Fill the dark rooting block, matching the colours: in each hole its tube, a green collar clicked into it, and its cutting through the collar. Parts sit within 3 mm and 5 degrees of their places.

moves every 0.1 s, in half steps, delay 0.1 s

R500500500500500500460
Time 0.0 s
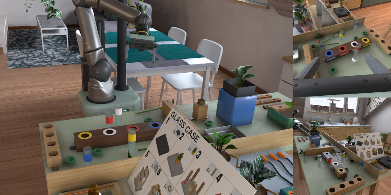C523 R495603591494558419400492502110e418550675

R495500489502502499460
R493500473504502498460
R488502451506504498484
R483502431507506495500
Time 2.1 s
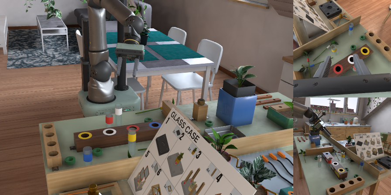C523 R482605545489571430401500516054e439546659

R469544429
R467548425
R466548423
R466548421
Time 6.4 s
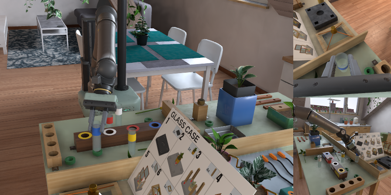C523 R463634488493571430401500510029e456561611

R556492585500492500500
R558498589502492499500
R557500587502490499500
R557500587500490500500
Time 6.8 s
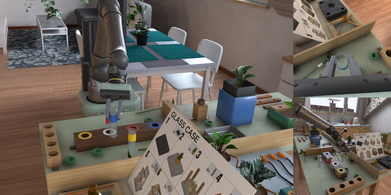C523 R476632507498571429400500503029e458553627

R557502587500490500500
R557502587502490499500
R557502587502492499500
R560500588500492500500
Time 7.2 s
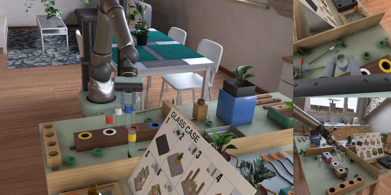C523 R488632527503571429400500495029e456549640

R560500588500490500500
R557502587502490499500
R555504588502490499500
R556508585501490502500
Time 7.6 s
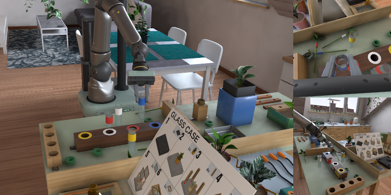C523 R501632546509571430401500488029e450547650

R549514573501492502500
R539520558500494500500
R525520540502494499500
R514518523502496499500
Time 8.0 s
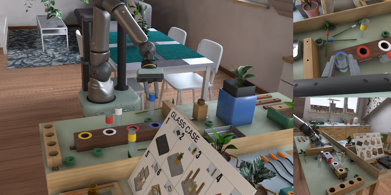C523 R511636561512571430402500482029e448546654

R507512508
hold
hold
hold
R501502482
